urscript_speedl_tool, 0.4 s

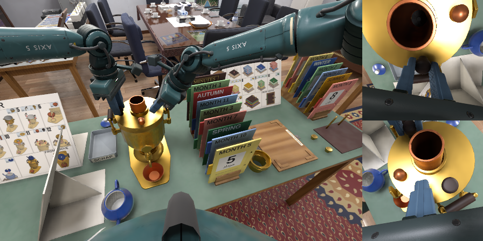R -88 344 403, -60 80 6, 7 -2 100, 0. L -203 347 408, 0 100 1, -12 1 -99, 23. Base. Head 0 45. Camera 610, 0 70 71, 100 0 0

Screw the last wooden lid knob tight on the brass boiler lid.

speedl(in_tool([-0.031, -0.005, 0.030, 0.00, 0.00, 0.00]), a=5) # right
rq_move(255) # right
speedl(in_tool([-0.001, 0.000, 0.000, -0.01, 0.00, 1.92]), a=5) # left
rq_move(255) # left
set_base([0.000, 0.000, 0.000])
set_head([0.00, 0.00])
